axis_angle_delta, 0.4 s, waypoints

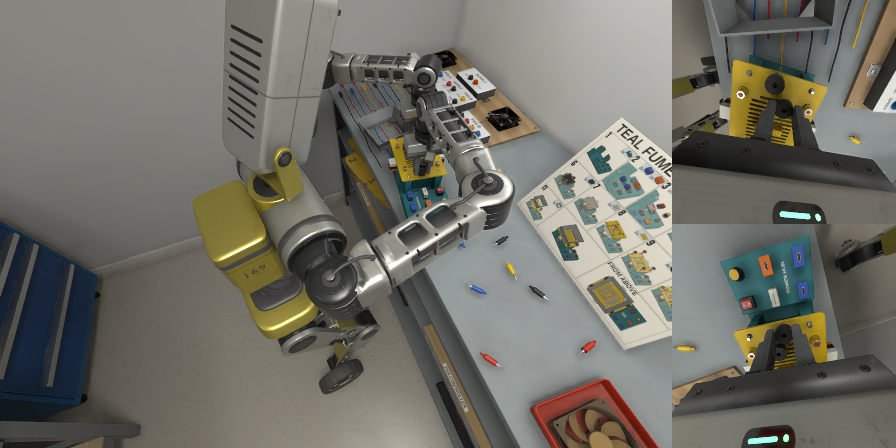R 447 45 954, 0 0 -100, -93 37 0, 23. L 511 153 965, 0 0 -100, 95 -32 0, 23. Base. Camera -1 -421 1640, 18 53 -83, 88 -47 -10

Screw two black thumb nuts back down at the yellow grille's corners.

right position: -0.3 0.1 1.1; rotation: 0.00 0.00 1.00 4.4; gripper: 0.0
left position: 1.2 0.4 0.1; rotation: 0.00 0.00 1.00 16.6; gripper: 0.0
base: 0.0 0.0 0.0
